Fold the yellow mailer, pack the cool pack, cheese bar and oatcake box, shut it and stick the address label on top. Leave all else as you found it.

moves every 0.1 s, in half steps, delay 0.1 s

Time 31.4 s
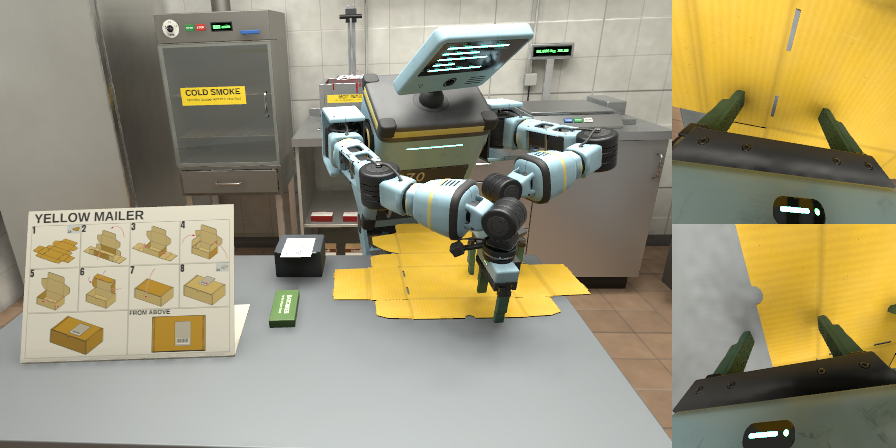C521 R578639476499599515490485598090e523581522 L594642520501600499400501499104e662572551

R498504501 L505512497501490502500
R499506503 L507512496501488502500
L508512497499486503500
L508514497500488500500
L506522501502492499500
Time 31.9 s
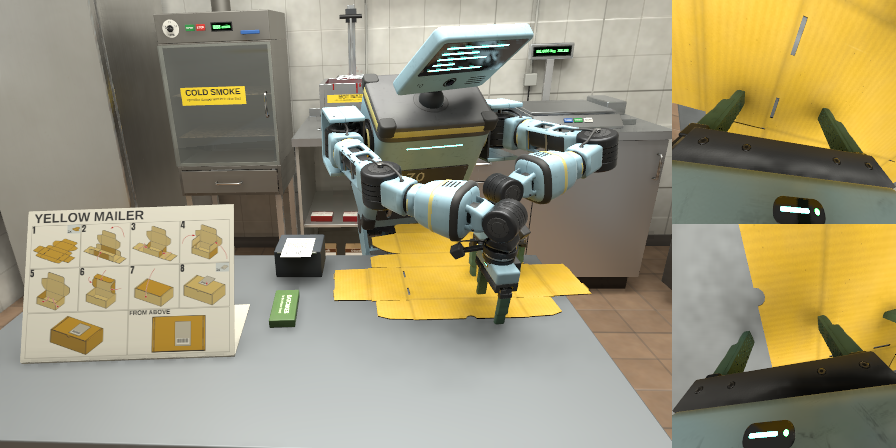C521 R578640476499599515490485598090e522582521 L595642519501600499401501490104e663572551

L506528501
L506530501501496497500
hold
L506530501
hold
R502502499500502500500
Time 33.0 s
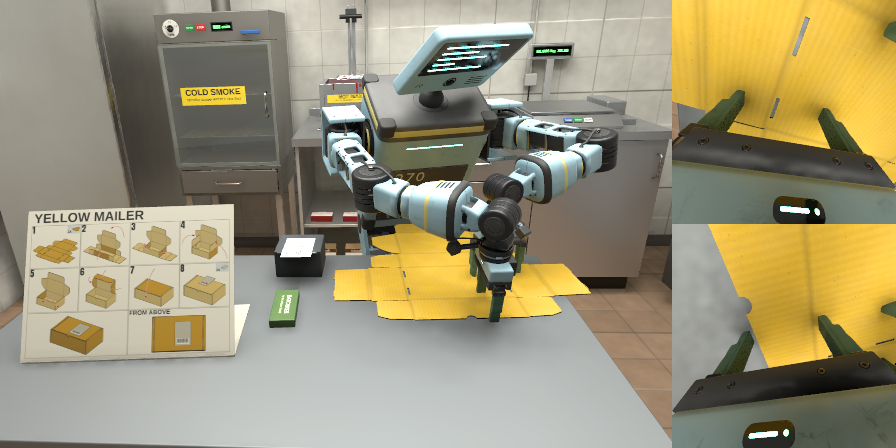C521 R577641480500599513501487599091e516583520 L595642519501600499401501490104e663573551

R501506531
R501490535
R503470538510498501500
R508460538514496500500
R494514480496502501500 L502500499500500500500
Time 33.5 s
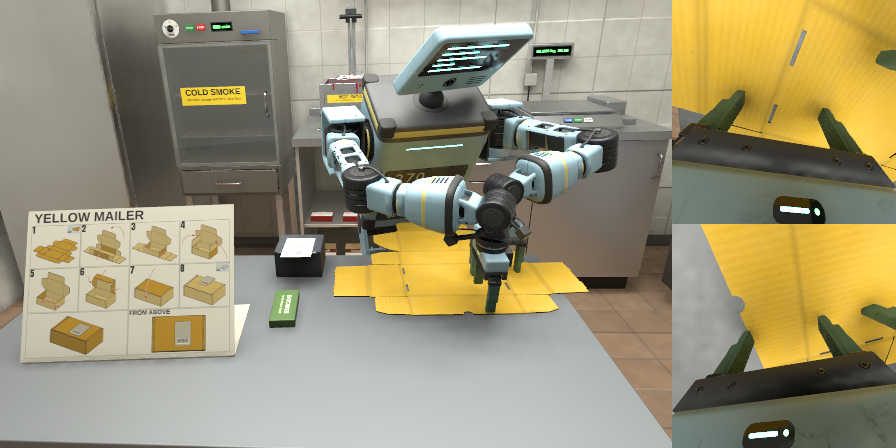C521 R577636488500599516500484599090e511582519 L595642519501600499401501490104e663573551

R493534464
hold
hold
hold
R474490519
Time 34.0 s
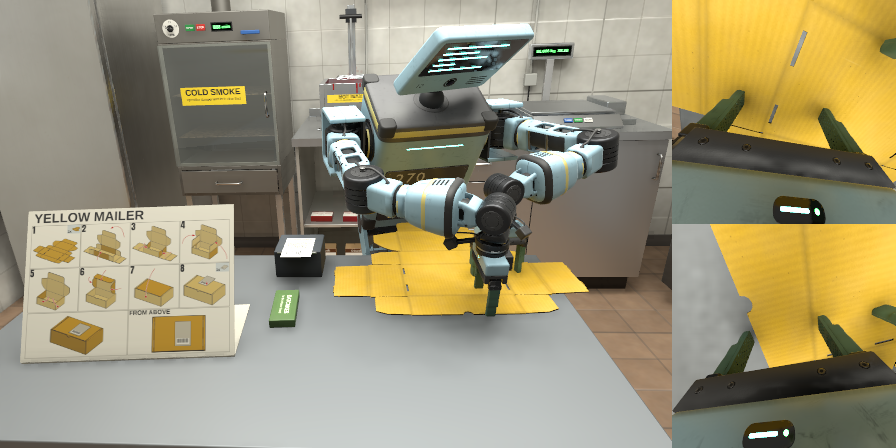C521 R577640483500599511502489599090e512583519 L595642519501600500400501490104e663573551

R447482539496500501500
R428486554493500500500
R422498560494500499500
R422504563496502501500
R421504561496502501500
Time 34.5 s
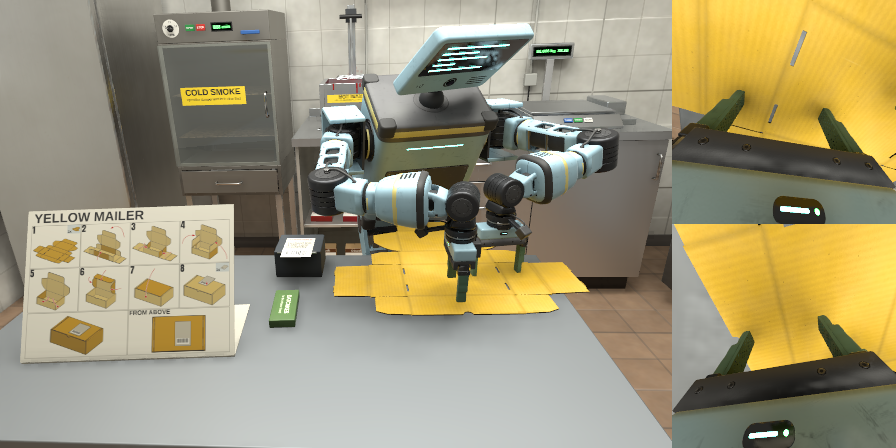C521 R559637497500600506502494600090e486583520 L595642519501600500401501490104e663573551

R421504561496500501500
R421504561496500501500
R427510560494500502500
R436518551496502501500 L500502500
R459524532 L500506500
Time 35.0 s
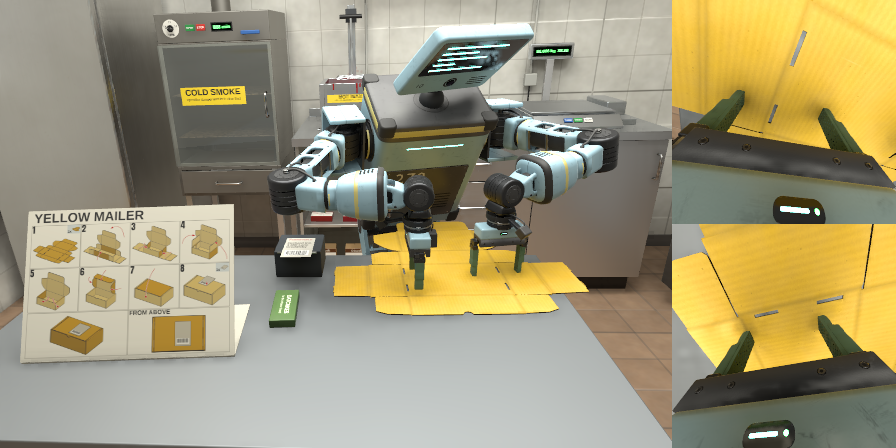C521 R539639512501600500503500600090e463585528 L595642519501600500401501490104e663573551

R485528510501500502500 L500508500
R502518489501496502500 L502510496500496500500
R506510477500492500500 L503510491500494500500
R508510471502492499500 L506510487500492500500
R508510468500492500500 L506510484500490500500
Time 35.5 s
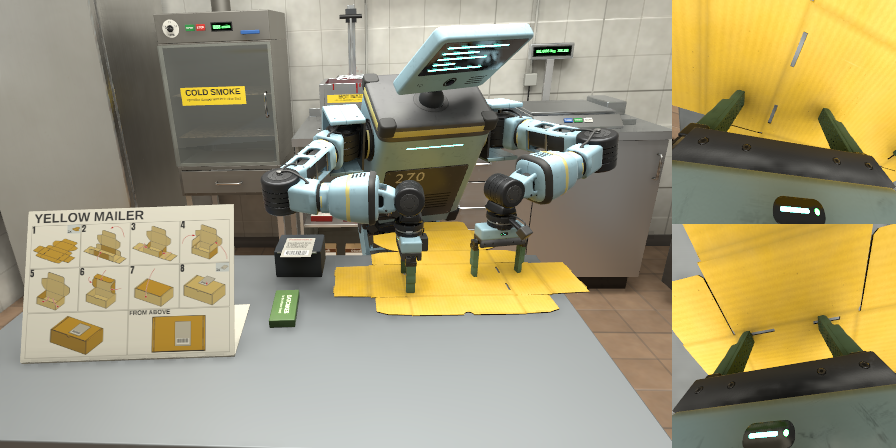C521 R538642510500600500500500600089e463586528 L596642518501600500401501487104e663573551

R508510468500492500500 L505510482500490500500
R507510467502492499500 L506510484500490500500
R508510468500492500500 L506510484500492500500
R508510468500490500500 L505510482500492500500
R508510468502490499500 L505510482500492500500
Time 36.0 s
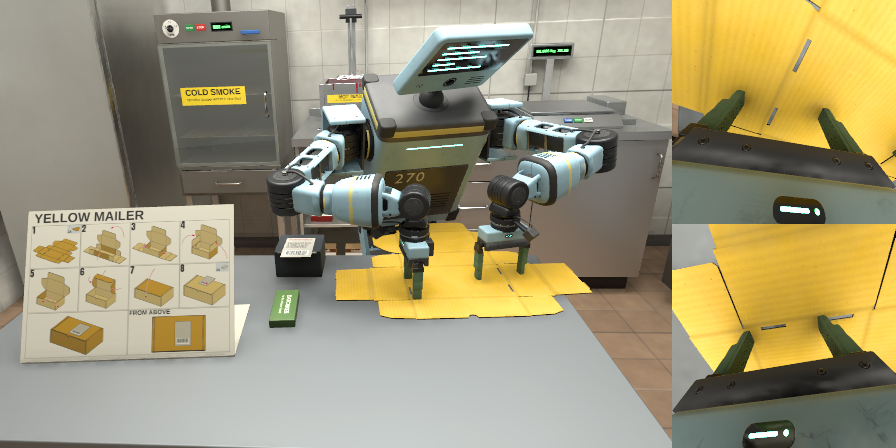C521 R540642503500600500492500600090e466586526 L597642515501600500402501479104e662573551

R508510471502492499500 L505510485500492500500
R504510481 L505510490500494500500
hold
hold
R501510497
R502506496 L501506497
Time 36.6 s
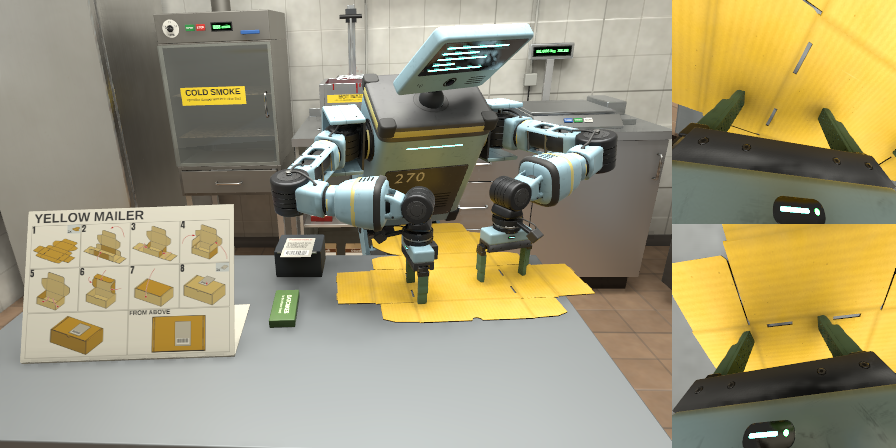C521 R541642499500600500489500599090e468586525 L597642513501600500403501476104e662573550

R512488485503500501500e516488492 L484490505497504499500
R525470472504502499500e531478485 L462474515493510500500
R538470456506506501500 L441474527490514499500
R550486446507508500500 L426488536488518500500
R558498438509508499500 L420498538487520499500
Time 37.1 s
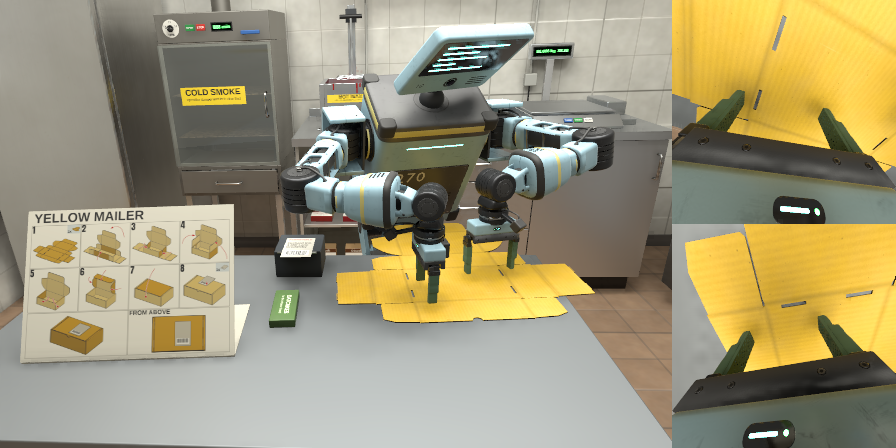C521 R549637490500600505492496600090e479583521 L586638518501600494401500486104e656571548

R558502436507508500500 L423502536487520499500
R551506443507508500500 L438512529490516499500
R543512456506508501500 L458522520494512502500
R525520476 L478530510
R510524493 L492530503500502500500
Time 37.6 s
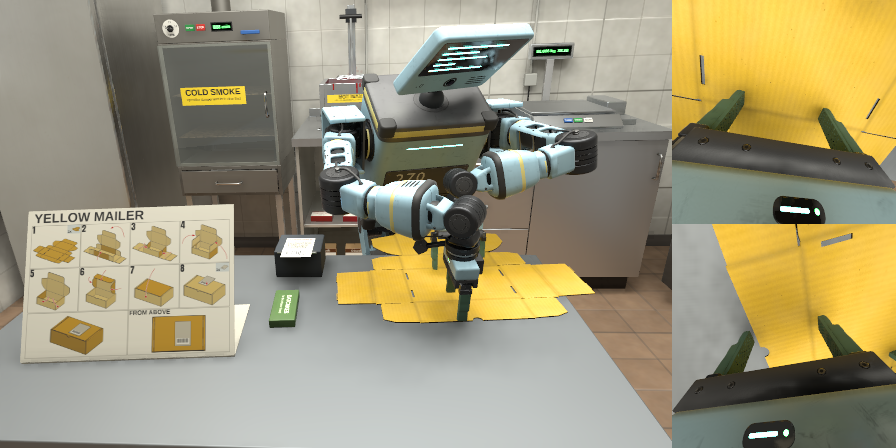C521 R561640477500599511499489599090e500583518 L571642525500599486400500498104e646572544

R500518500 L498522501
hold
hold
R500506507
R498506516
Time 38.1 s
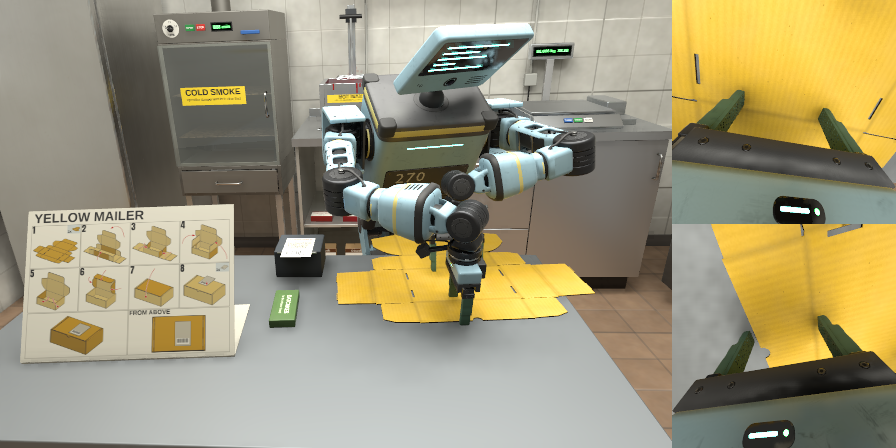C521 R561641478500600509499491600090e499584519 L571642525501599485400501498104e645572544

R498506525
R498502530
R501490531507498500500
R498500494500500500500 L501500497500500500500
hold
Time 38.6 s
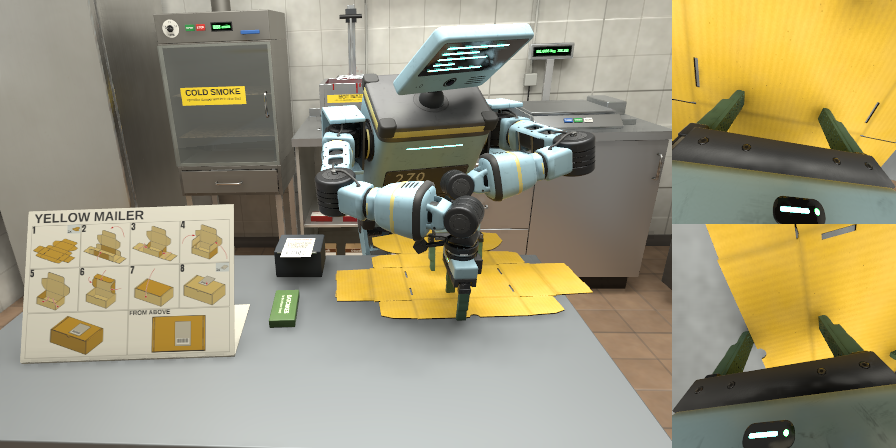C521 R560641481500600508499492600090e496584519 L571642526501599487400501499104e645572544

hold
R500500500
hold
hold
R499502503503500501500 L502506499498500501500
R500504507504502499500 L501512497
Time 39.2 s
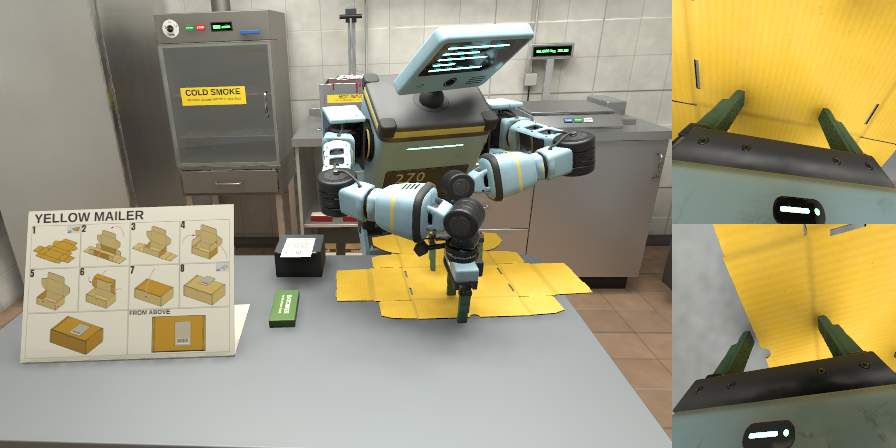C521 R560641480500600508499492600090e497584519 L571642525501599487400501499104e645572544

R501504509 L501520497498502501500
R499506510 L501524497
R499506510 L501526497
R499504510
R499504513
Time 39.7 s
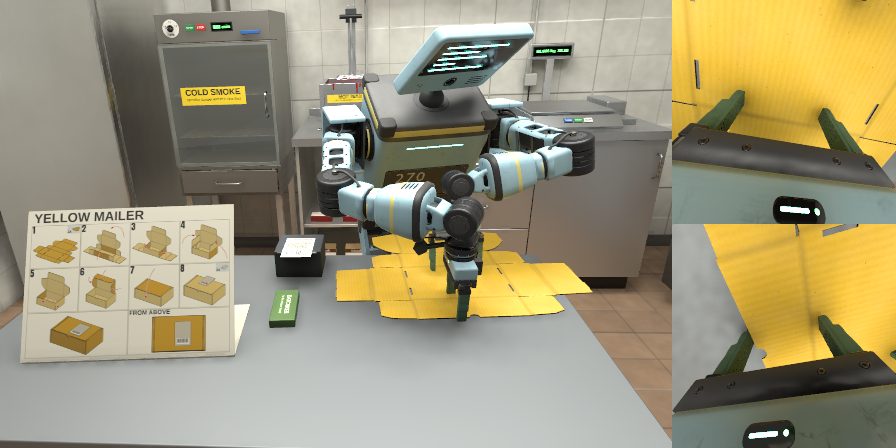C521 R560641482500600509500491600091e495584519 L571642525501599486400501499104e645573544

R501504516
R502504518
R503504519
hold
R505502518
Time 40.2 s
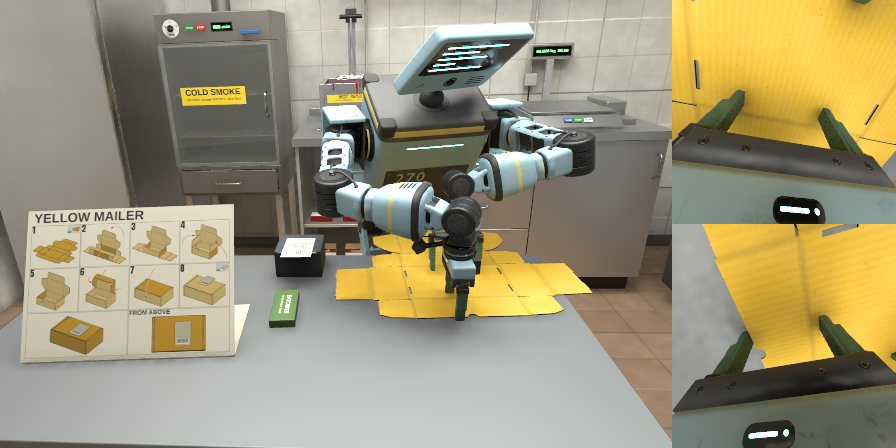C521 R560642482500600507501493600093e494584519 L571642526501599487400501500104e645573544

hold
hold
R506492517510498501500
R506482517510500501500
R508476519512500500500
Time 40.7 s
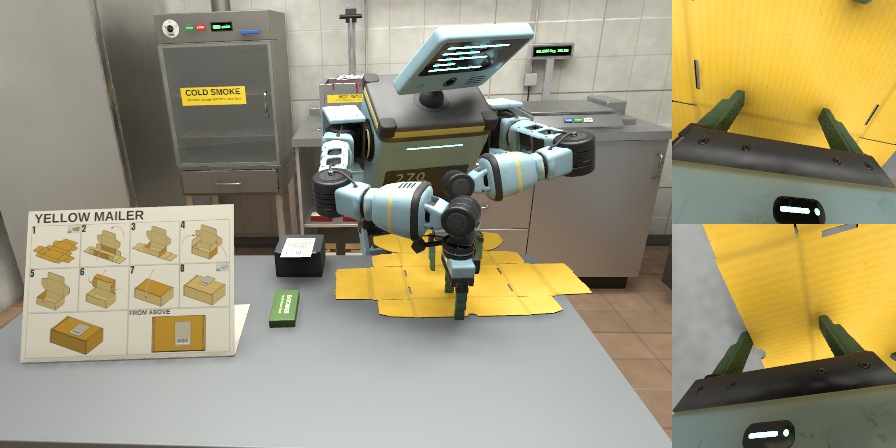C521 R560640483500600508502492600093e494583519 L571642526501599487400501500104e645573544

R507474522
R508472523513498498500
R508472523513496498500
R508476523513496498500
R507482522513498498500
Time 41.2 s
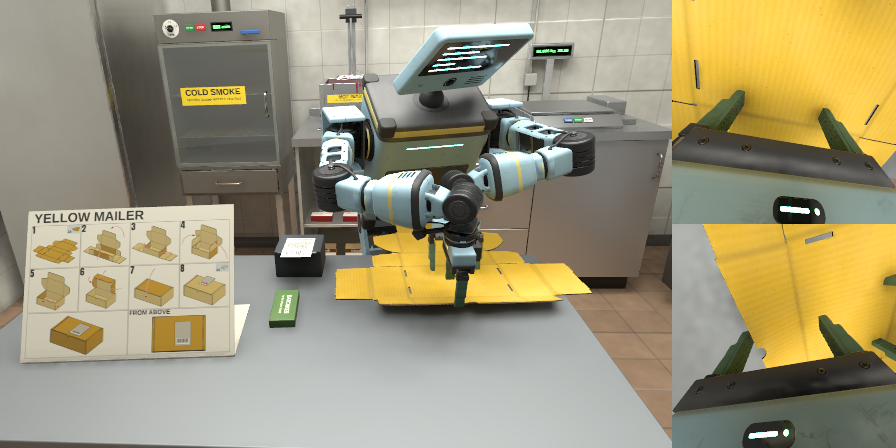C521 R560632484500599512502488599092e494580518 L571642526501599487400501500104e645573544

R506492517
hold
hold
hold
R507494522509498499500
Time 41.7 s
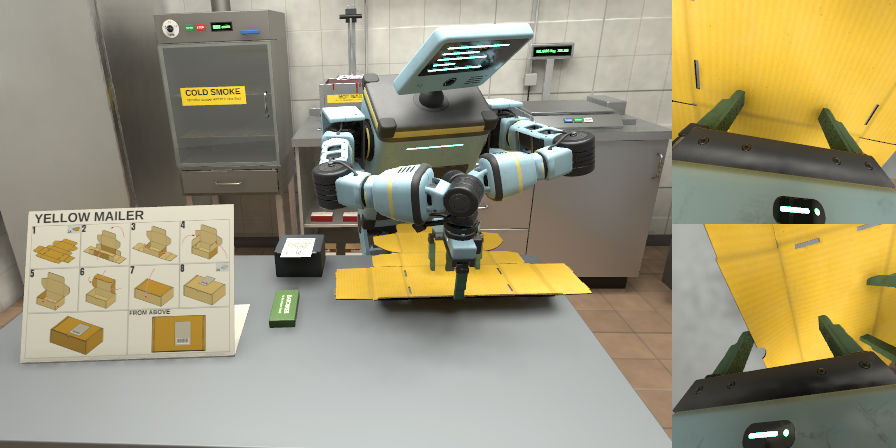C521 R560630486500599515503485599092e494579518 L571642526501599486400501500104e645573544

R507484529513498498497
R506482527513498498500
R503482522512498500489
R502486518511498498500
R503490515509500499485
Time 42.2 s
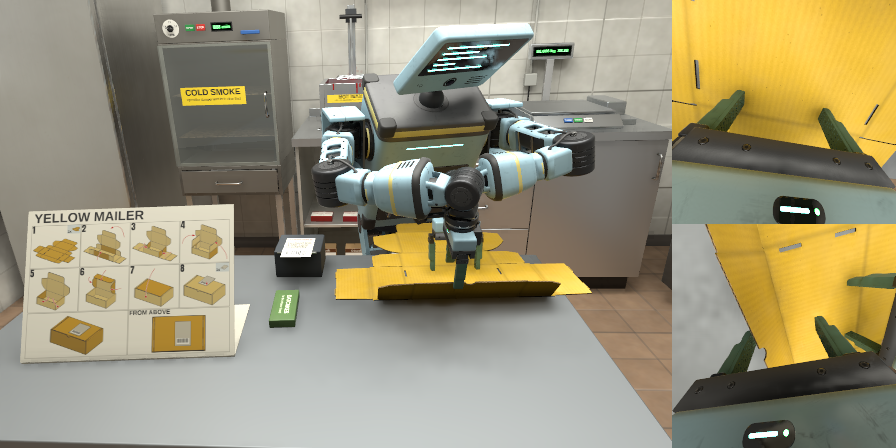C521 R560625491500598521502479598079e494578518 L571642526501599486400501500104e645573544

R502494513504500499500
R502500513500498500483
R503506508497500499500
R502510499497500499480
R500520486494500499500
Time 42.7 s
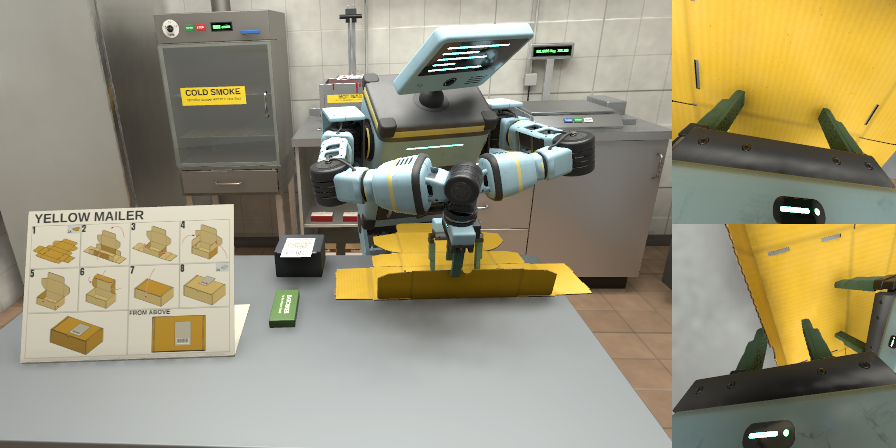C521 R560624493500598521502479598041e493578518 L571642526501599486400501500104e645573544

R501530476494500499475
R500524478497500499500
R502514492
hold
R500506500
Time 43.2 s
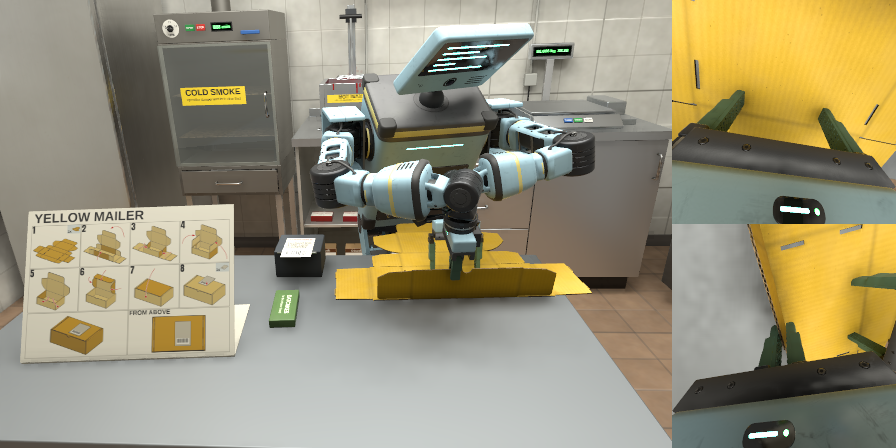C521 R561627490501599517502483598009e493579518 L571642526501599486400501500104e645573544

R500504500500500500491
hold
hold
hold
L503488493
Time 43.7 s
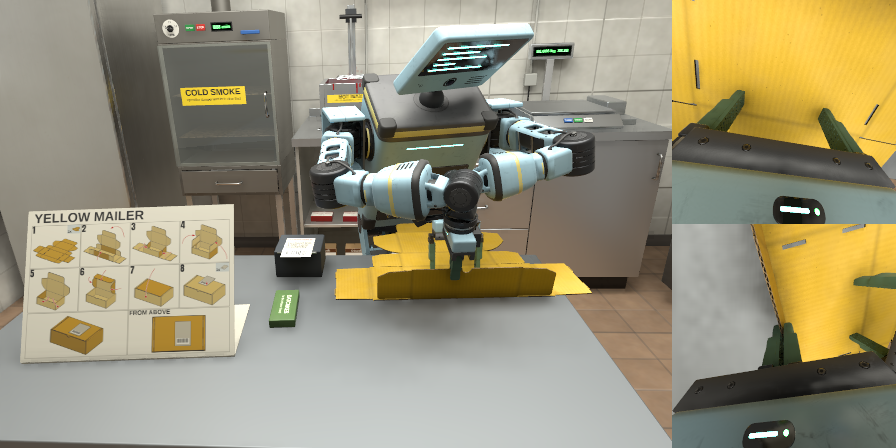C521 R561628490501599516502484599003e493579518 L571642526501599486400501500104e645573544

R501504502 L508454495
R502502496501498502500 L526454488501496502500
R509502492498496501500 L547480481506492501500
R517500479494492502500 L556498473507488500500
R524500468491490501500 L556504473507490500500
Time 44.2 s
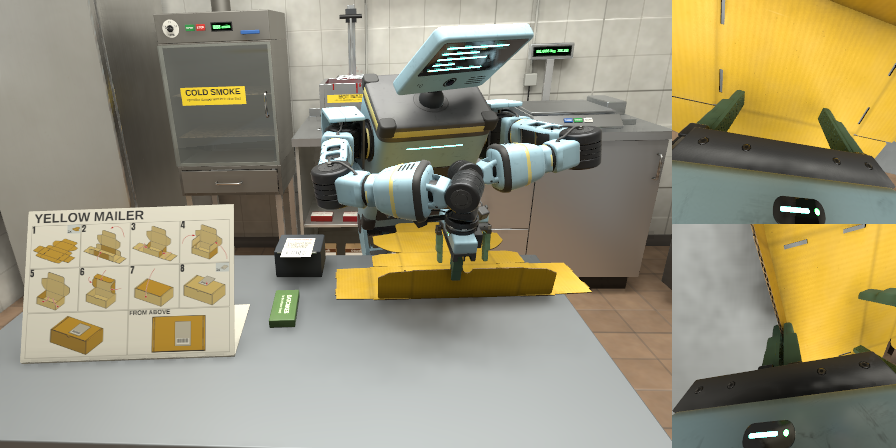C521 R562628489500598517500483598002e496579518 L578635522501599489400500496104e652569546

R526500464488488500500 L555504474508490502500
R526500464488488500500 L553504475507490503500
R528500465488488500500 L553504475506490501500
R528500465489488498500 L553506475507490500500
R528502465489488498500 L555506474507490500500
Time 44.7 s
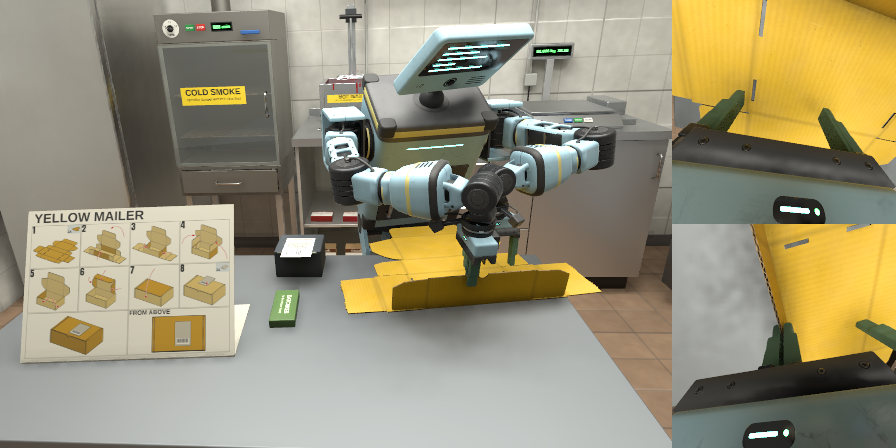C521 R569627479499600509488491599002e507577518 L593636516500600495401500486104e662571551

R527502468490488499500 L550508474507490500500
R517502479 L531520485
R505502492494498499500 L511530495
R499502498 L500530500e496508498
L497524499
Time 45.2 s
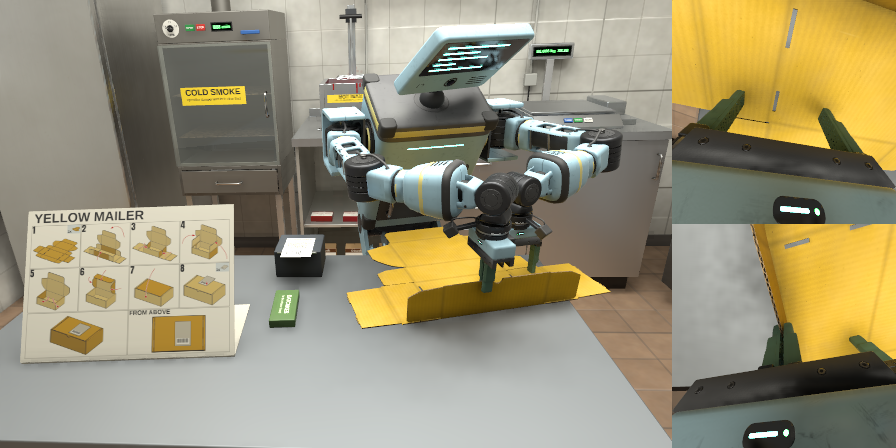C521 R573627474499600504481496598002e512576519 L601641512500600499402500481104e665574552

L500520500
L500524500
hold
L500524500
hold
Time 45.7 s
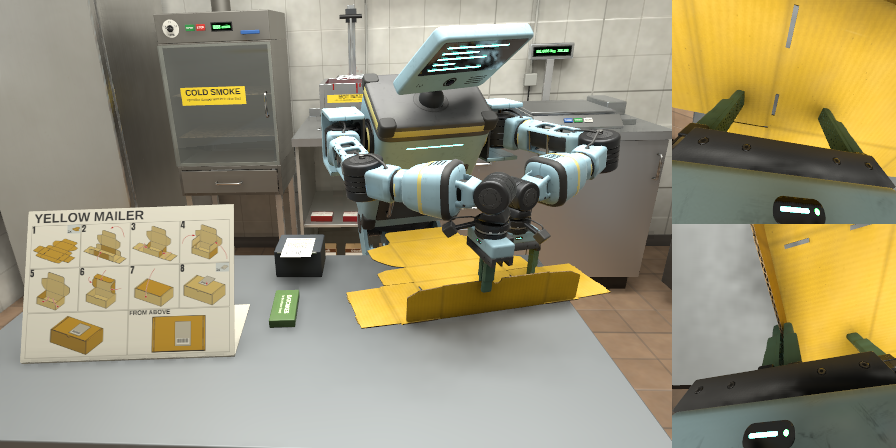C521 R573627474499600504481496598002e512576519 L601642512501600499402501481104e664574552

hold
R501502497500500500520
hold
hold
hold
R498498511503500501521
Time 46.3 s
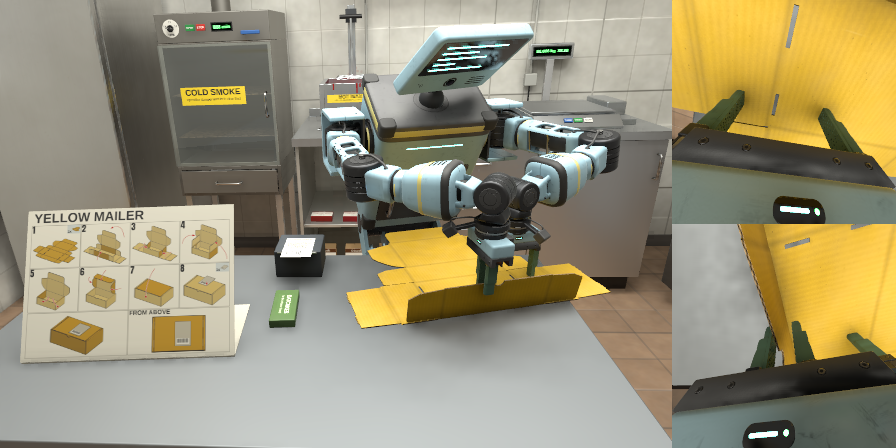C521 R573628474499600503481496598023e512576519 L601642512501600499402501481104e664574552

R490492533507500503500
R482490550509500503500
R478492555511500502500
R476500554513500501500
R474512552513500501500
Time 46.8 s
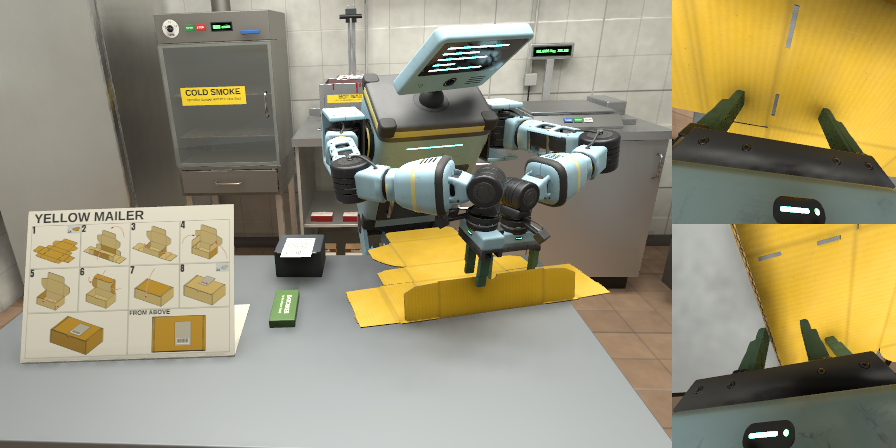C521 R569626486498599511481489598044e503577518 L601642512501600499402501482104e664574552

R476528547
R479540540501500502500
R482548531497500499500
R485552524496500501500
R487536513498500504500
